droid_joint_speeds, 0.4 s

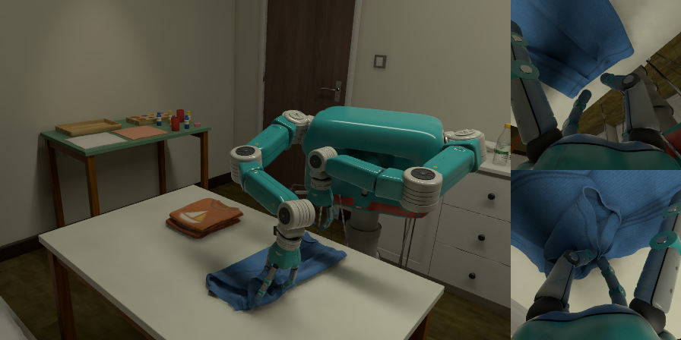R joints 79 26 -73 67 76 -94 -25, 541 -135 28, -2 -19 -98, 16 97 -19, 4, tips 0 -7 124, 96 0 108, 0 10 124, -92 0 112. L joints 88 1 -72 97 -99 94 0, 259 -108 79, 0 1 -100, -39 -92 -1, 23, tips 0 18 123, 96 0 108, 0 -18 123, -90 0 114. Torso joints 376. Base. Camera 1397 164 655, -87 -37 -33, -41 91 3

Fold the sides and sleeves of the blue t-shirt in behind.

[0.00, 0.01, 0.00, 0.02, 0.00, 0.00, 0.01, 1.00, 0.000, 0.014, -0.002, 0.000, 0.000, 0.000, 0.000, -0.016, 0.004, 0.000, 0.000, 0.000, 0.00, 0.00, 0.00, 0.00, 0.00, 0.00, 0.00, 0.82, 0.000, 0.000, 0.000, 0.000, 0.000, 0.000, 0.000, 0.000, 0.000, 0.000, 0.000, 0.000, 0.000, 0.000, 0.000, 0.000]
